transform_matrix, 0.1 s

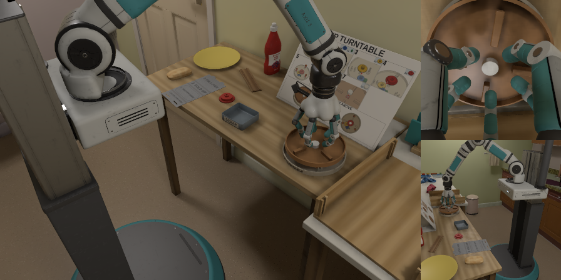R 570 -221 71, 0 0 -100, 60 -80 0, 55, tips 0 -35 147, 34 -11 147, 21 29 147, -21 29 147, -34 -11 147. Camera -94 -761 773, 38 66 -65, 84 -54 -7
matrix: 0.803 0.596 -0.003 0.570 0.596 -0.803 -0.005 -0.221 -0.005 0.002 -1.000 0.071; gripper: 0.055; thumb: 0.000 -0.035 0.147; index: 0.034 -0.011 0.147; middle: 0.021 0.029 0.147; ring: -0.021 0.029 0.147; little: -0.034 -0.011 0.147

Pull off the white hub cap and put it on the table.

matrix: 0.803 0.596 -0.003 0.571 0.596 -0.803 -0.004 -0.221 -0.005 0.002 -1.000 0.069; gripper: 0.037; thumb: 0.000 -0.028 0.146; index: 0.026 -0.008 0.147; middle: 0.016 0.022 0.147; ring: -0.016 0.021 0.147; little: -0.027 -0.008 0.146
